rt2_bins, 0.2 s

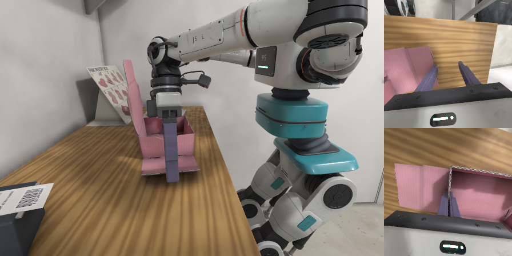R 516 -27 17, 0 -1 -100, -13 99 -1, 3. L 461 386 56, -4 28 -96, -13 95 29, 67. Base. Camera 423 812 290, -2 -95 -30, -100 2 -1

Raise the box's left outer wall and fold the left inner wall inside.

0 128 128 128 128 128 128 255 129 119 141 112 126 128 119 128 128 128
